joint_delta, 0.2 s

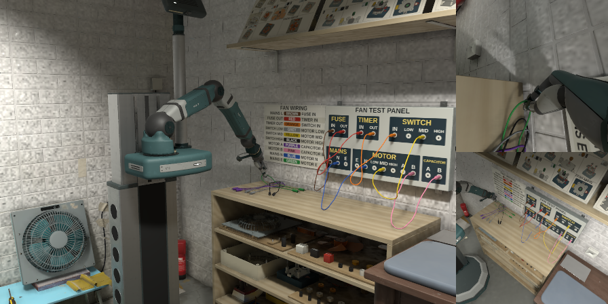R joints -102 60 78 -3 -39, -76 700 44, 33 30 -90, -67 74 0, 0, tips 15 41 125, 20 50 125, 7 44 64. Torso joints 660. Base. Camera 1437 -798 457, -76 63 -14, 64 77 -1

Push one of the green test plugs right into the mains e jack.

R498477507526540501t501516494i499485494m500501498 B500500500
